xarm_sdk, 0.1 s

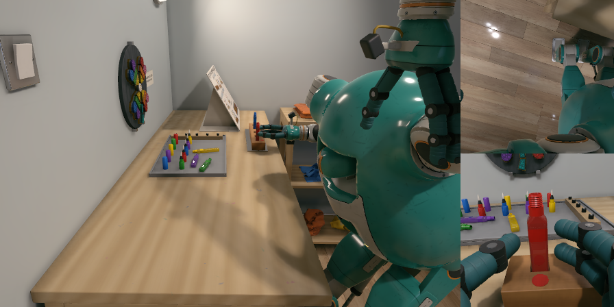R 157 -514 70, 96 -26 1, -26 -96 -1, 29, tips 0 -24 146, 12 23 147, -12 22 146. L 242 285 309, 0 0 -100, 0 -100 0, 126, tips 0 75 145, 12 -74 147, -12 -74 147. Base. Camera 580 645 441, -23 -91 -35, -97 25 0
right.set_servo_cartesian([157.5, -513.5, 70.1, -62.2, -89.3, -133.0])
right.set_gripper_position(196)
right.move_thumb(0.0, -23.5, 145.6)
right.move_index(11.5, 22.8, 146.6)
right.move_middle(-11.5, 22.5, 146.4)
left.set_servo_cartesian([242.4, 284.8, 309.2, 180.0, 0.0, -0.1])
left.set_gripper_position(850)
left.move_thumb(0.0, 75.1, 145.4)
left.move_index(11.5, -74.0, 146.6)
left.move_middle(-11.5, -74.0, 146.6)
base.move(0.0, 0.0, 0.0)

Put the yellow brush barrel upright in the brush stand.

right.set_servo_cartesian([139.8, -508.8, 85.5, -58.4, -89.3, -136.8])
right.move_thumb(0.0, -23.6, 145.5)
right.move_index(11.5, 23.0, 146.5)
right.move_middle(-11.5, 23.0, 146.3)
left.set_servo_cartesian([242.2, 284.7, 309.4, 180.0, 0.0, -0.1])
base.move(-0.2, -0.1, 0.0)
